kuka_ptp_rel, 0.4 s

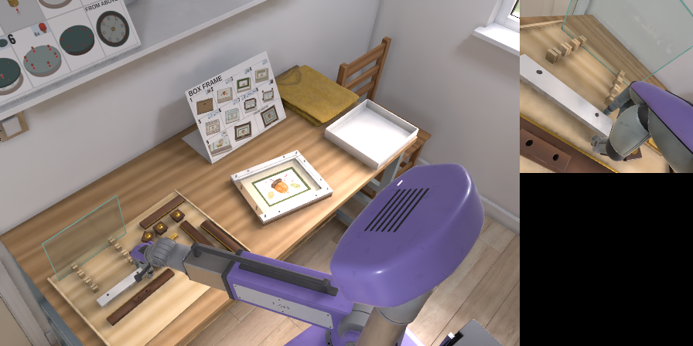R joints -26 73 110 -15 -38 25, 663 285 24, 0 0 -100, 98 17 0, 21, tips 15 20 122, 15 75 123, 6 36 87, -9 32 79, -19 33 71. Torso joints 697. Base. Camera -173 553 1390, 52 -44 -73, -60 -80 6

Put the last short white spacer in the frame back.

GRIP(8.8)
SET_thumb({thumb_x 0.1, thumb_y 7.6, thumb_z 0.0})
SET_index({index_x -0.1, index_y -11.2, index_z -0.9})
